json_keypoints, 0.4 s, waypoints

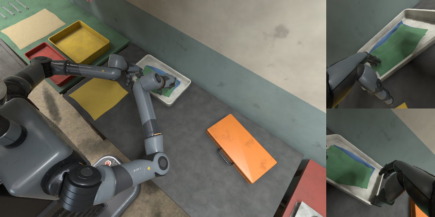R 641 -46 139, 6 -1 -100, 100 1 6, 70, tips 16 4 124, 27 90 125, 6 90 125, -13 40 67. L 608 180 48, -13 0 -99, -99 -1 13, 96, tips 17 13 122, 29 -107 123, 6 -107 125, -13 -40 67. Base. Camera 194 -430 977, 36 32 -88, 67 -74 0
{"right": {"points": [634.3, -45.7, 258.5, 596.6, -47.1, 136.1, 686.2, -45.8, 141.4], "thumb": [16.4, 3.7, 123.7], "index": [27.5, 89.8, 124.7], "middle": [5.6, 90.1, 124.6], "ring": [-13.1, 39.9, 66.7]}, "left": {"points": [623.6, 180.2, 166.9, 550.3, 179.1, 55.6, 665.3, 180.5, 40.3], "thumb": [16.6, 12.9, 121.8], "index": [29.1, -106.5, 123.3], "middle": [5.6, -107.0, 124.6], "ring": [-13.1, -39.9, 66.5]}, "base": [0.0, 0.0, 0.000]}

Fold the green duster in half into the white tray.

{"right": {"points": [634.4, -45.8, 258.5, 596.4, -47.1, 136.0, 686.5, -45.9, 141.3], "thumb": [16.5, 3.3, 123.7], "index": [27.2, 90.1, 124.7], "middle": [5.6, 90.3, 124.6], "ring": [-13.3, 39.9, 66.7]}, "left": {"points": [623.2, 180.2, 163.6, 549.9, 179.2, 52.3, 664.8, 180.7, 37.0], "thumb": [16.9, 12.5, 121.9], "index": [29.4, -106.3, 122.8], "middle": [5.6, -106.8, 125.0], "ring": [-13.3, -40.7, 66.2]}}
